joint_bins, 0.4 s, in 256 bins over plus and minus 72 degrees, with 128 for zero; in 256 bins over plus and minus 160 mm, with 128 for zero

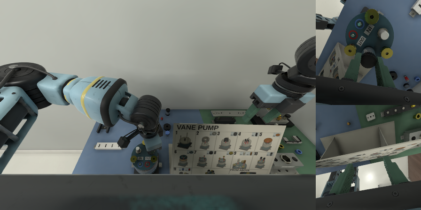R joints 136 71 -116 127 106 -92 54, 324 -331 321, 0 0 -100, -1 -100 0, 60. L joints 101 19 -101 122 -93 80 35, 289 29 185, 0 0 -100, 93 36 0, 29. Torso joints 516. Base. Head 0 46. Camera 95 -1 622, 70 0 -72, 0 -100 0

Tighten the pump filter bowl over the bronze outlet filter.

128 128 128 128 128 128 128 140 130 127 127 128 129 126 43 59 128 128 128 128 128 128
